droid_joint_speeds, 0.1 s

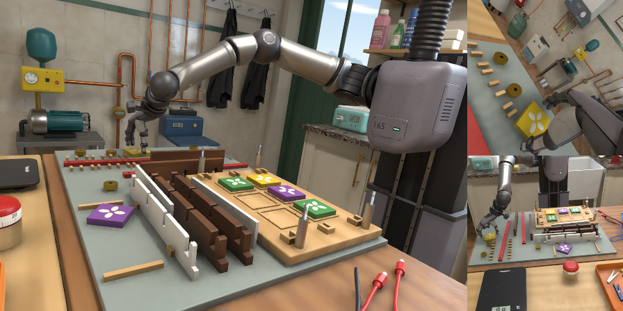R joints 113 29 17 57 104 58 -80, 604 -419 38, 0 -2 -100, 19 -98 2, 67, tips 13 0 105, 19 79 105, 5 79 105, -9 34 55. Torso joints 756. Base. Camera 856 425 261, -55 -80 -25, -84 54 12

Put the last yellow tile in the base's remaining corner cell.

[-0.06, 0.00, -0.01, 0.02, -0.03, -0.05, 0.07, 0.17, 0.000, 0.000, 0.000, 0.000, 0.000, 0.000, 0.000, 0.000, 0.000, 0.000, 0.000, 0.000, 0.000, 0.000, 0.000, 0.00]
